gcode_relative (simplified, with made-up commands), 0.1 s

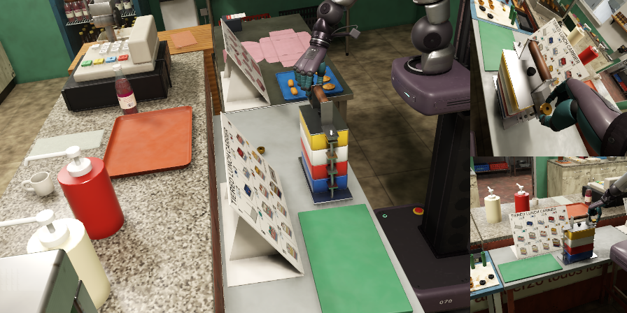R 441 74 252, 0 0 -100, 74 67 0, 17, tips 14 23 125, 15 65 125, 6 45 69, -10 42 62, -21 41 56. Base. Camera 688 1254 872, 1 -83 -56, -99 7 -13

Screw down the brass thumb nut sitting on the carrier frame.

G91 G1 X0.0 Y0.0 Z0.0 A0.0 B0.0 C0.0 S17.8
M100 (thumb) -6.8 1.9 0.0
M100 (index) 5.2 -1.6 -0.2
